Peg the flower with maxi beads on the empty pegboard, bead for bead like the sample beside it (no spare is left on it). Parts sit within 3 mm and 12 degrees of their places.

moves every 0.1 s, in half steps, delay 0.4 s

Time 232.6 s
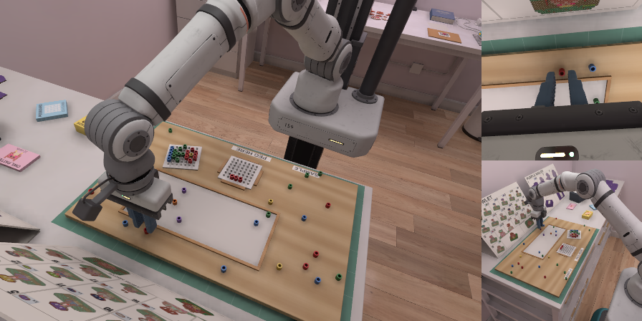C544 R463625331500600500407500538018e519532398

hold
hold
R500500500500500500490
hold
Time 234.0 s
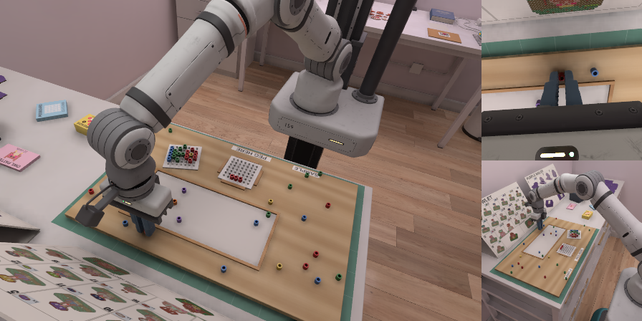C544 R463628331500600500407500538009e519533397

hold
R518492514
R540486529
R565482547
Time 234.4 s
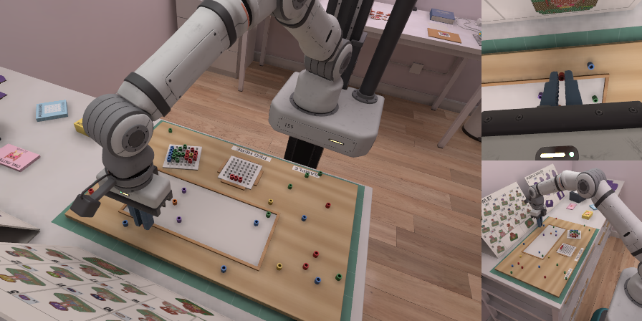C544 R463623331500600500407500538009e520532398

R577486559
R585490567
R589492569
R589496569
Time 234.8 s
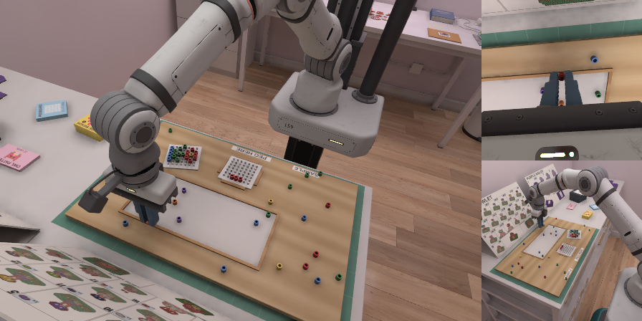C544 R469622335500600500407500538009e524523402

R587500567
R587504567
R587506567
R579510561
